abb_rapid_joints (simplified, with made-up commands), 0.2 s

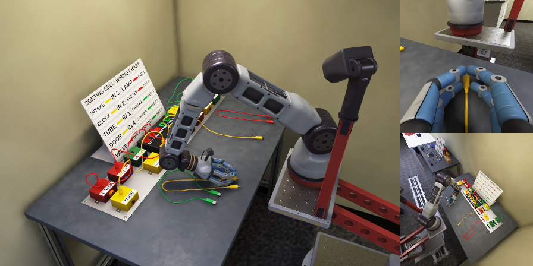R joints -27 50 108 0 87 -90, 574 135 28, -81 -41 -42, -45 89 0, 0, tips 18 -7 147, 18 8 147, -18 14 147, -18 -15 148. Torso joints 345. Base. Camera 270 1028 930, 35 -72 -60, -91 -42 -2
MoveAbsJ [-26.8,50.3,107.6,-0.2,87.5,-89.9], v10, fine, tool0;
g_MoveTo 0.0;
Set_thumb [18.3,-7.1,146.5];
Set_index [18.4,8.0,146.8];
Set_middle [-18.4,13.5,147.1];
Set_ring [-18.4,-14.5,147.6];
Set_torso [345.1];
Set_base [0.0,0.0,0.0];

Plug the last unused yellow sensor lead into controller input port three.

MoveAbsJ [-26.8,50.3,107.6,-0.1,87.3,-90.1], v10, fine, tool0;
Set_thumb [18.3,-6.7,146.5];
Set_index [18.4,5.6,146.7];
Set_middle [-18.4,11.0,146.2];
Set_ring [-18.4,-10.5,146.6];
Set_base [0.0,0.1,0.0];
